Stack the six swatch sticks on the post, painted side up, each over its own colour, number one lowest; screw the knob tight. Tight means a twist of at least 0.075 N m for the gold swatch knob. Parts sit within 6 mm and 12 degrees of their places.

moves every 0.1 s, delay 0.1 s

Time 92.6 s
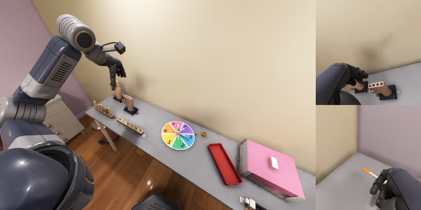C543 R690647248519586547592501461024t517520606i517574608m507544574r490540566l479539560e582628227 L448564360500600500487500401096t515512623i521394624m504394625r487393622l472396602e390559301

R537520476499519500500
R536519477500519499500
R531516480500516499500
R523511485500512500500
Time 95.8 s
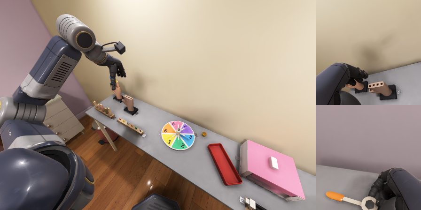C543 R714663238533586538574500433015t517525606i518566608m507544574r490540566l479539560e598618230 L448564360500600500487500401096t515512623i521394624m504394625r487393622l472396602e390559301

Rt500505499i501495498m500500497r500500497l500500497
Rt500506498i501494497
R499498499t500504499i501494498m500500497r500500497l501500497
R498490499i500495498m500500497r500500497l501501497
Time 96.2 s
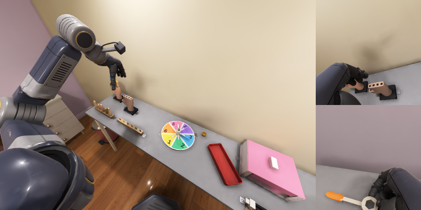C543 R714663238533587537574500433014t517526606i518566607m507544571r490540563l479539556e598618230 L448564360500600500487500401096t515512623i521394624m504394625r487393622l472396602e390559301

R496481500t500502500i500496499m500500497r500500497
R488474505500499499500t500502499m500500497r500500497l500501498
R479473511500496499500m500500497r500501498
R470475516501492500500i501495498m500500497l500501499e478516497
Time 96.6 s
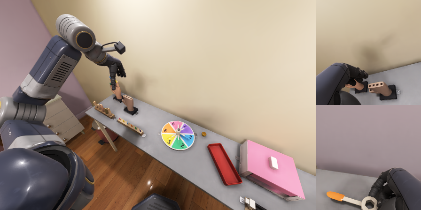C543 R708654240533586538576500435014t518527606i517566608m507544567r490541559l479540553e593621231 L448564360500600500487500401096t515512623i521394624m504394625r487393622l472396602e390559301

R464478519501490500500t500503499i501494498r499501498l500501499
R460482522500488500500t500504498i501493497m500501498l500501498
R457485525500487500500m500501498r500501498
R456485527501486500500t500505498i502492497
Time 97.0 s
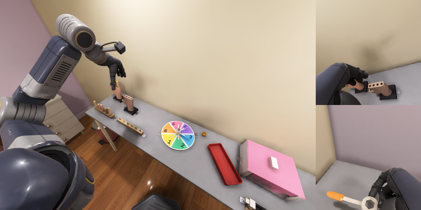C543 R692646250527586543585499448014t518527606i517566608m507545564r490542557l478541552e581628229 L448564360500600500487500401096t515512623i521394624m504394625r487393622l472396602e390558301

R455485527501486500500t500506497i502491496r500501499
R455486527501486500500
R455486527501486501500
R455486527500486501500r500501499
